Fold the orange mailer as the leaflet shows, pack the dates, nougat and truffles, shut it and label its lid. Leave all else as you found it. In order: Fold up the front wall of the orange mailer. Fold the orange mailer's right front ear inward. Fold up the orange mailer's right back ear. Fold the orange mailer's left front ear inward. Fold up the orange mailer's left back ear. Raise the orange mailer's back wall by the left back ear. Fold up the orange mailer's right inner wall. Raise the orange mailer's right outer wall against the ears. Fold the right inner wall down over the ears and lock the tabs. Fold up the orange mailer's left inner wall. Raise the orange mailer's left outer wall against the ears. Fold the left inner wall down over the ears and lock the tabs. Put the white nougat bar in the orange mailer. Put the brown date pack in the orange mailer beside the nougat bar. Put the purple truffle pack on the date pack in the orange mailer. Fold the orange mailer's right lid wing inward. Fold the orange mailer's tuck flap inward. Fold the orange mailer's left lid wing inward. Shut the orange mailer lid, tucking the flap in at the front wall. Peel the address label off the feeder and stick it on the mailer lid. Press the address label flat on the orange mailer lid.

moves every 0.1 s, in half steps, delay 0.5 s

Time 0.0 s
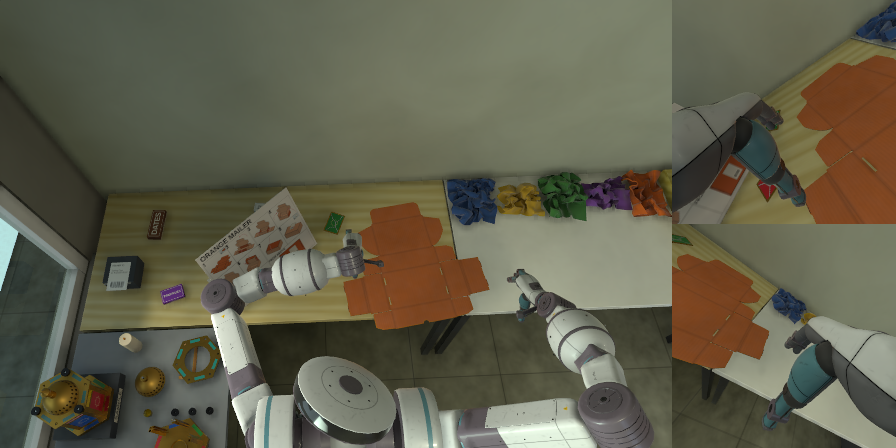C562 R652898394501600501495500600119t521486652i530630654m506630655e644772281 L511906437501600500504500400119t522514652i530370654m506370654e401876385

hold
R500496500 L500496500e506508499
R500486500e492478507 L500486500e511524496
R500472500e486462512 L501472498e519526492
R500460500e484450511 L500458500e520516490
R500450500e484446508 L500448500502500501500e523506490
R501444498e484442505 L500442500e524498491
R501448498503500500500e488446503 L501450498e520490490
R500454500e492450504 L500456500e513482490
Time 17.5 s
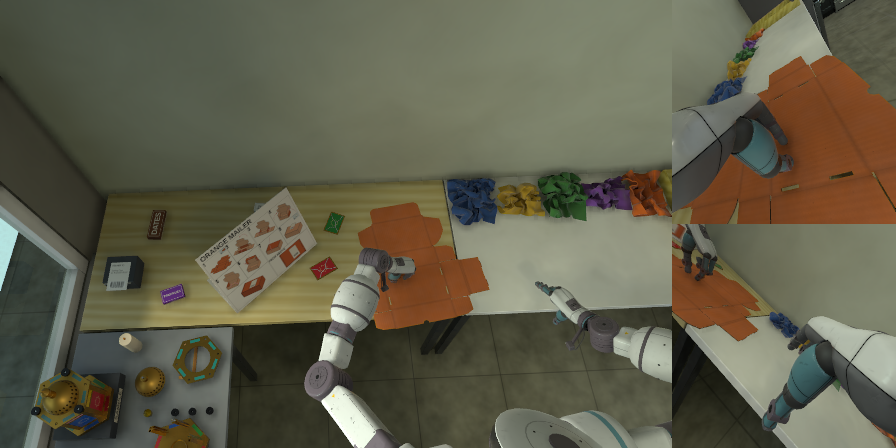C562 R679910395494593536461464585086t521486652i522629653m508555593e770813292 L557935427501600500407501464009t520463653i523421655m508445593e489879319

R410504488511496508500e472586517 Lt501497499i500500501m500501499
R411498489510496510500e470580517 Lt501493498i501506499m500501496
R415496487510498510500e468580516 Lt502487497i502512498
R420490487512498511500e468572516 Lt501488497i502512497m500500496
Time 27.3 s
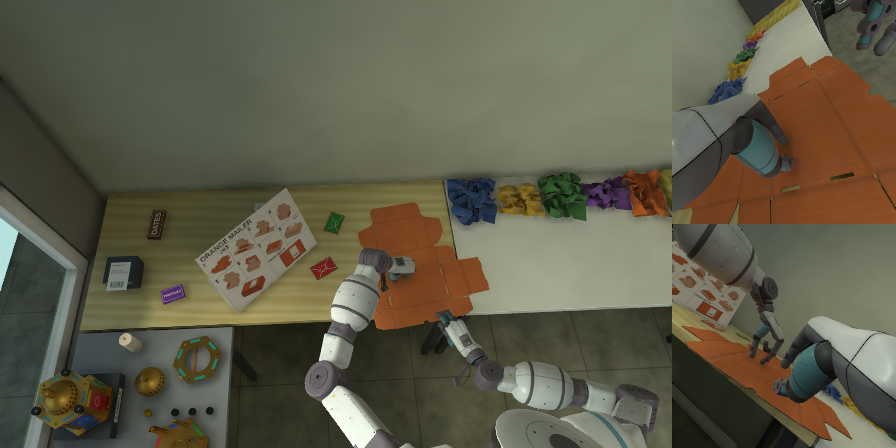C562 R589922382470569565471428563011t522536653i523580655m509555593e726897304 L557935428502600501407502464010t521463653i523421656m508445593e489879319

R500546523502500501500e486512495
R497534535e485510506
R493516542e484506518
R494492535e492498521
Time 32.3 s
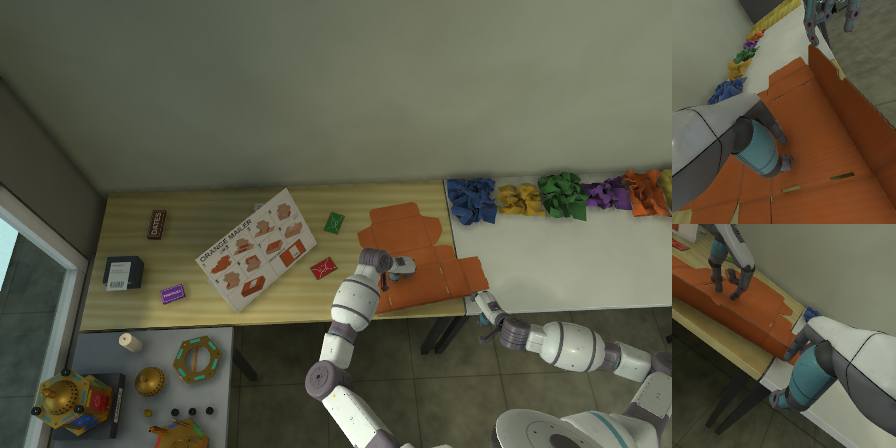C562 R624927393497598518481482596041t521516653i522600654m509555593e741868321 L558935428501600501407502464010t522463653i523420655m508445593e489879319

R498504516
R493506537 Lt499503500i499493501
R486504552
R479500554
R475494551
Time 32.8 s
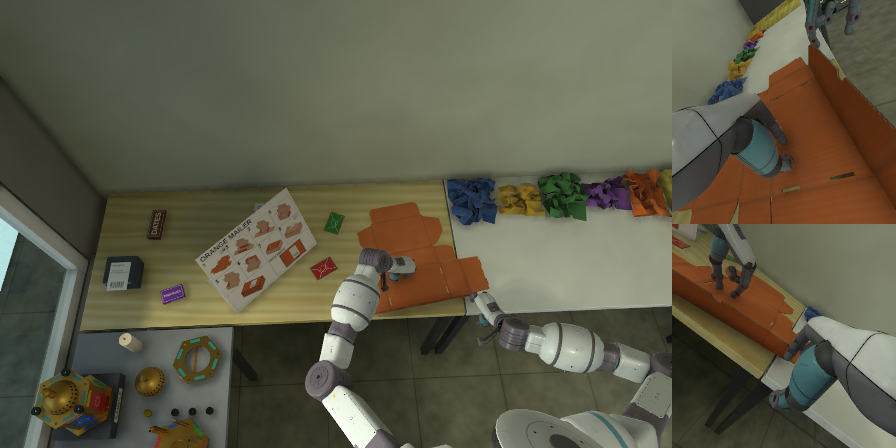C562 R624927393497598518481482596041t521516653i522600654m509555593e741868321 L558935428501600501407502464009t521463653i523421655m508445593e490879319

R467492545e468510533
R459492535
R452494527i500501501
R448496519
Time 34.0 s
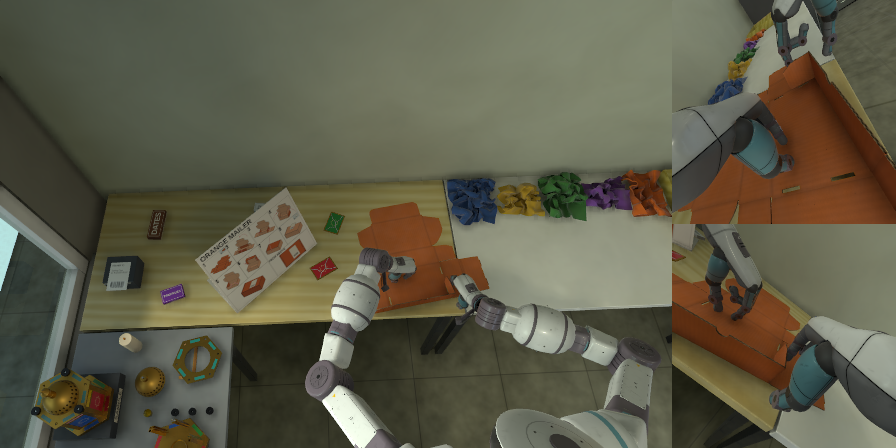C562 R606925409497598518481482597038t521518653i521598655m509555593e721878335 L558935428501600501407502464010t521463653i523421655m508445593e490879319

R490504510494500498500t500505499i500494499m500500499
R490504510492500497500t501512498i501486498m500499496 Li499493502
R488504509491500498500t502522495i503477495 Lt499503501
R486506505491500498500t503528493i504474493m500500496
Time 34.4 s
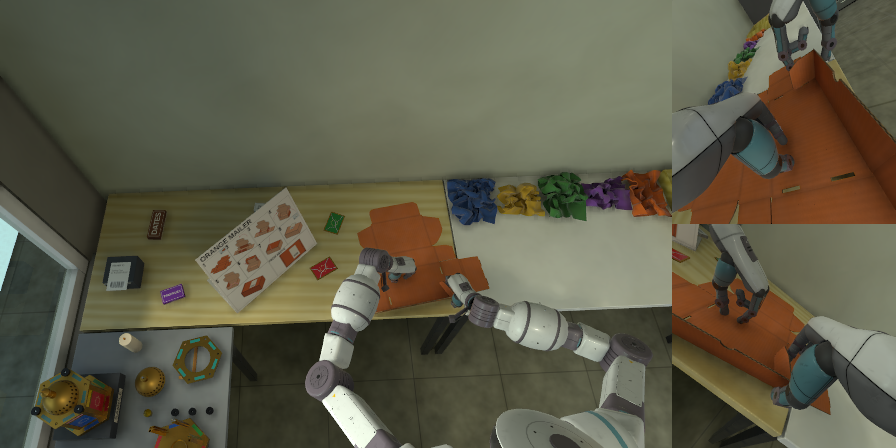C562 R602925410497599513480486597030t521523653i522592655m509555593e718878338 L558935428501600501407502464010t521463653i523421655m508445593e490879319

R486506505491500498500i503482494m500500496
R485504504491500498500t503520494i502486495m500500496
R485502504491500498500t503516495i502488496m500500496 Lt499503500
R484502501t504517495i502487496m500500496
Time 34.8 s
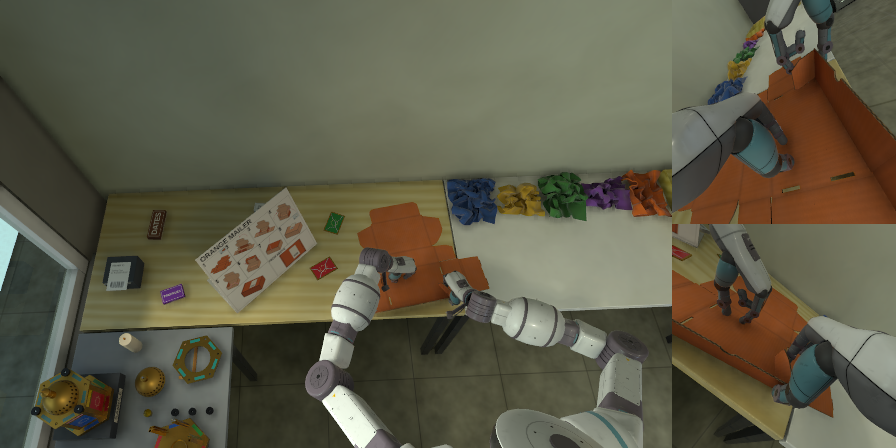C562 R600925411499600508480491598019t521529652i523583654m509554591e715878341 L558935428501600501407501464010t521463653i523421655m508445593e490879319

R483504500496498499500t505517494i503485495m500500496
R484504498t505517495i502485495m500500496 Li498491502
R484506495496500499500t505513497i502489497
Rt504508499i501494499m500501498 Lt500499500i498489502
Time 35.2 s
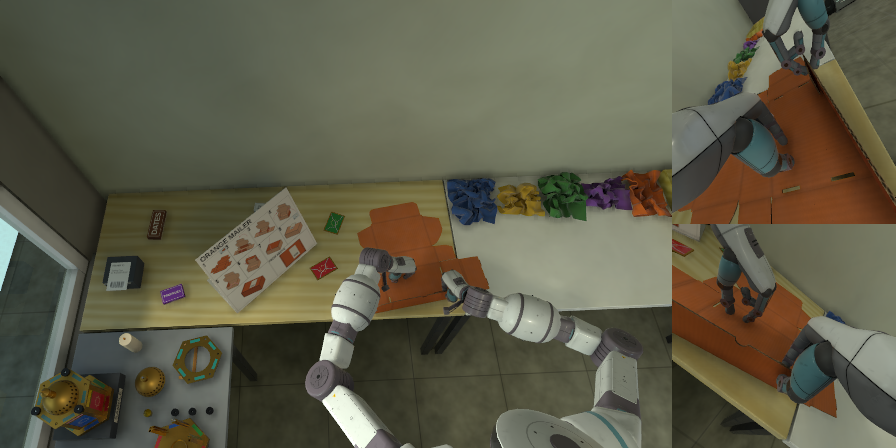C562 R599926411500600502481498598000t520545649i525568650m509554586e712878343 L558935428501600501407501464009t521463654i523421655m508445593e490879319

R490506500t504504500i500498500m500501498 Lt501498499i498488501
Rt504501500i500501500m500502498 Lt502498499
Rt503499501i499503501m500501499 Lt502497499i498487501
Rt502497501i499504501m500500501 Lt503497500i498488502
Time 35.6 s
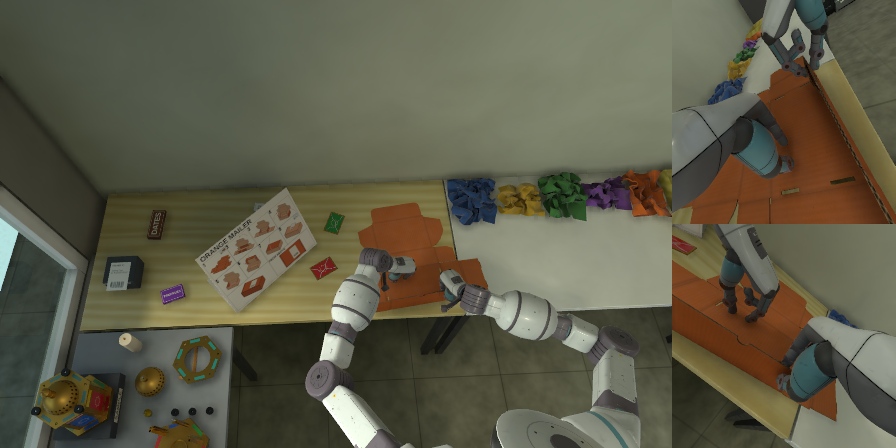C562 R597926411501600500480500598000t521546650i525568652m509554581e710878344 L557935428501600501407501464011t520466654i523423655m508445593e489879319

Rt500499501i499502501m500499503 Li498488502
Rt498496501i499506501m500498510 Lt503497500
Rt497496501i499506501
Rm500500507 Lt504497500
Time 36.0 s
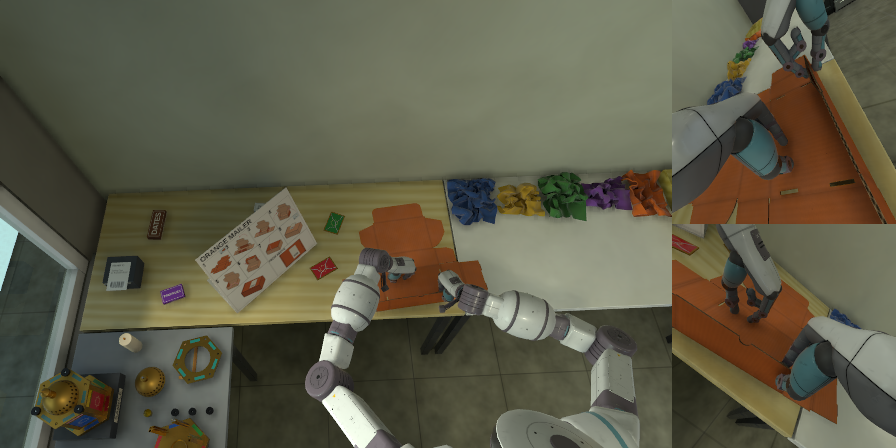C562 R596926410501600499481501598000t523544652i525570653m509556578e709879344 L557935428501600501407501464012t520466653i523422654m508445593e489879319

Rt498498500m500500503 Lt504496500
Rm500500503 Li497488503
Rt499501499
Rm500500503 Lt504497500
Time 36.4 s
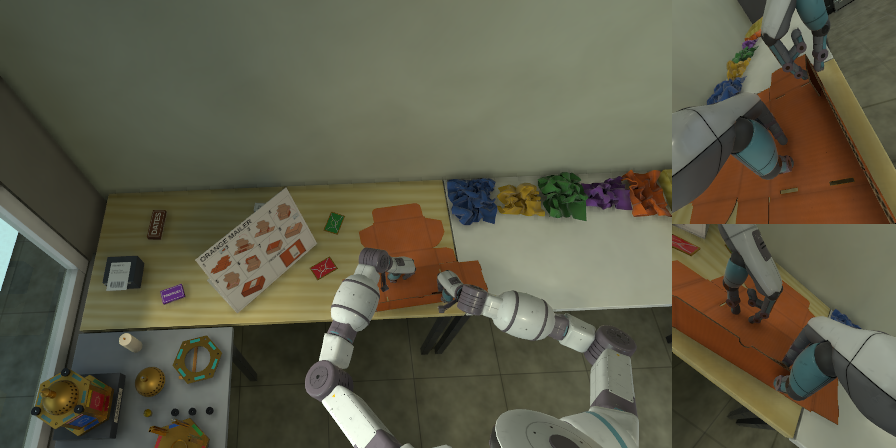C562 R595926410501600499481501598005t523539653i524575654m509554585e709879344 L557935428501600500406501465011t520465653i524421654m508445593e489879319

Rt500503499i500499500 Lt501500500
R502502504t500500499i500503500 Lt498502500i497486502
R504494505502500501500t500496500i499507500 Li497485502
R504486505t500494500i499509500
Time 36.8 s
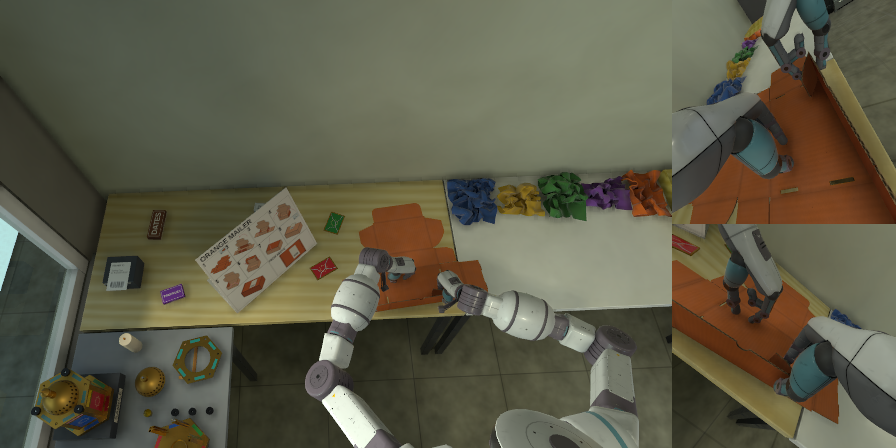C562 R595926410501600499481501598011t521535654i523579655m509554590e709879344 L557935428501600500406501465009t522462653i523422655m508445593e489879319

R505484504503500500500t500495500 Lt498502500i497484502
R506482505503500500500
R507478508504500501500i500499500
R507468508i500498500e512482507 Li497484502
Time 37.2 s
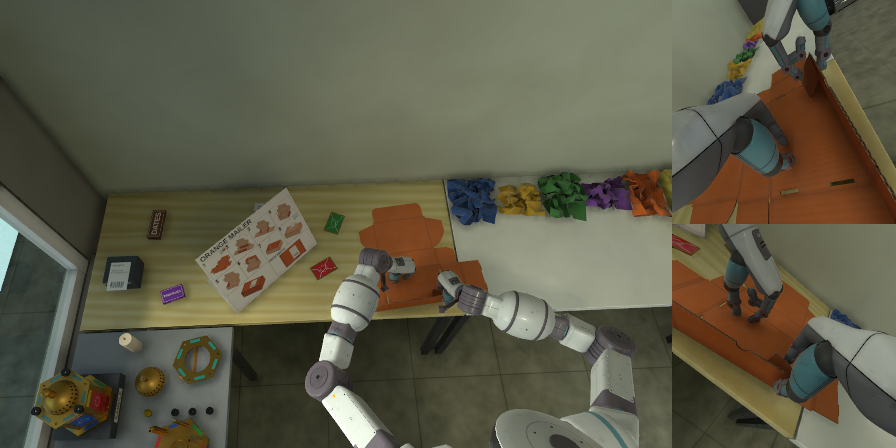C562 R596926410501600499481501598012t521535653i523580655m509554593e709878344 L557935428502600501407502464007t523462653i523423655m508445593e489879319

R507454508504500501500t500503499i500497499e513476510 Li497483502
R510444517506496502500t501510498i501492498m500500498
R517452540508482506500t502518496i502484496m500500496
R526464559508470509500t500497501i499502501m500500499 Lt499502501i497483502
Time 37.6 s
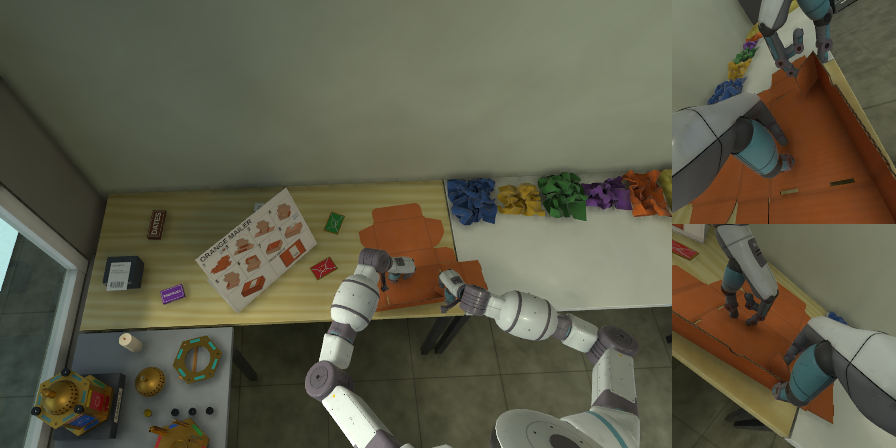C562 R597922410500600501481499598023t521528653i522588655m509554593e711877344 L557935428502600501407502464009t522463653i523422655m508445593e489879319

R527476560509466512500t499495502i499505502m499500502
R522486551509466512500t500497501i500502501 Li497483502
R519496542510466513500t500499500i500501500
R515500534510464513500
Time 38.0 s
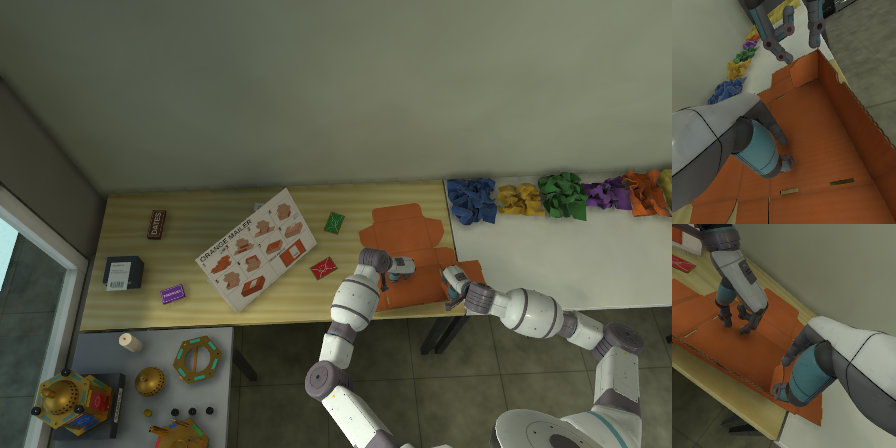C562 R598911412499600506478494597014t521534652i523582654m509554591e715871345 L557935428501600501407502464009t521463653i523422655m508445593e489879319

R515504531510464513500t500498501e538470486
R513506530510464513500e532468491
R513506530510466513500e526468495
R513506530510466513500
